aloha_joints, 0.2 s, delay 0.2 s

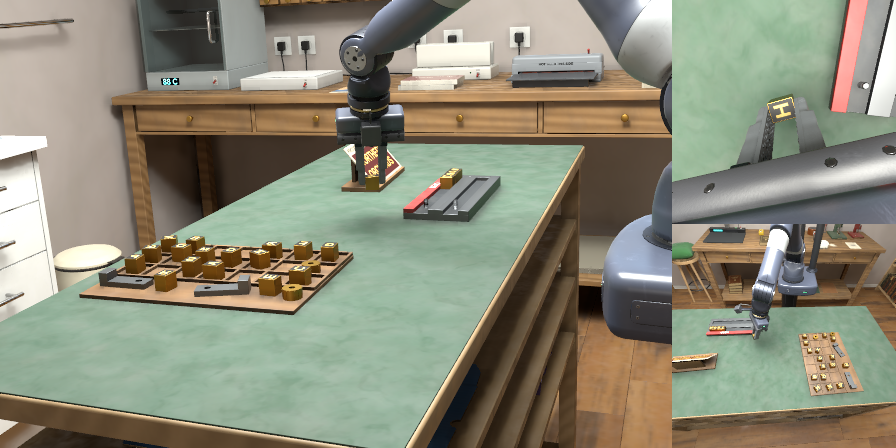R joints 15 51 69 -15 50 -123, 610 -193 936, 12 -24 -96, -89 -45 0, 23. Torso joints 541. Base. Camera 13 1096 1243, 45 -86 -26, -89 -45 -6
[0.261, 0.894, 1.207, -0.267, 0.873, -2.141, 0.21, 0.541, 0.000, 0.000, 0.000]

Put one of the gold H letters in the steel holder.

[0.461, 0.905, 1.188, -0.286, 0.894, -2.069, 0.00, 0.541, 0.000, 0.000, 0.000]
